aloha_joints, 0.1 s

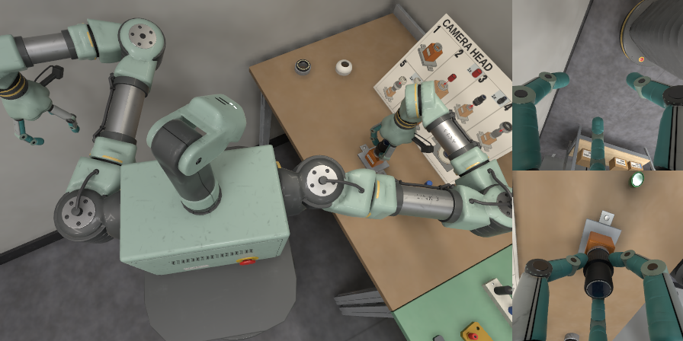R joints 106 112 -105 129 -133 115 66, 213 -510 915, -1 0 -100, -8 100 0, 30, tips 0 -22 145, 20 12 145, -20 13 145. L joints 98 -23 68 129 21 131 97, 322 360 1078, 0 0 -100, -27 -96 0, 81, tips 0 49 146, 42 -24 146, -42 -24 146. Torso joints 351. Base. Camera -168 -63 1781, 39 -6 -92, -15 -99 0
[1.716, -0.400, 1.194, 2.244, 0.361, 2.288, 1.688, 0.57, 0.000, 0.049, 0.146, 0.042, -0.024, 0.146, -0.042, -0.024, 0.146, 1.848, 1.946, -1.836, 2.254, -2.314, 2.000, 1.147, 0.21, 0.000, -0.022, 0.145, 0.020, 0.012, 0.145, -0.020, 0.013, 0.145, 0.351, 0.000, 0.000, 0.000]

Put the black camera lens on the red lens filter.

[1.714, -0.402, 1.193, 2.243, 0.362, 2.289, 1.689, 0.58, 0.000, 0.049, 0.146, 0.042, -0.024, 0.146, -0.042, -0.024, 0.146, 1.967, 1.960, -1.920, 2.250, -2.370, 2.072, 1.700, 0.11, 0.000, 0.008, 0.127, -0.017, -0.009, 0.117, 0.016, -0.010, 0.117, 0.352, 0.000, 0.000, 0.000]
